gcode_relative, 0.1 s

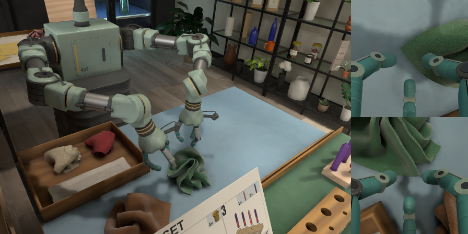R 674 -6 88, 24 35 -91, 60 -79 -15, 40, tips 0 -28 147, 24 14 147, -24 14 147. L 579 179 51, 0 0 -100, 99 -14 0, 40, tips 0 28 147, 25 -14 146, -24 -14 147. Base. Camera 1206 -419 712, -65 54 -54, 61 79 6

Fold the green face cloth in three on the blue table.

T1 G91 G1 X0.0 Y0.0 Z0.0 A0.0 B0.0 C0.0 S39.8
T2 G91 G1 X0.0 Y0.0 Z0.0 A0.0 B0.0 C0.0 S39.9
